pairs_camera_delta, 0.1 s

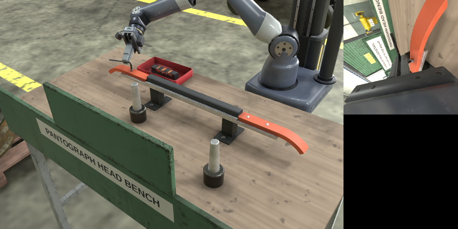R -176 -210 1328, -22 87 -44, 19 48 86, 5. Base. Camera 744, -5 -81 -59

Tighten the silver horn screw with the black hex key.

position x=+3 y=+2 z=+3 rotation rx=+0.9 ry=+5.3 rz=+3.4 grip=-5 | base forward=+0 left=+0 turn_left=+0.0
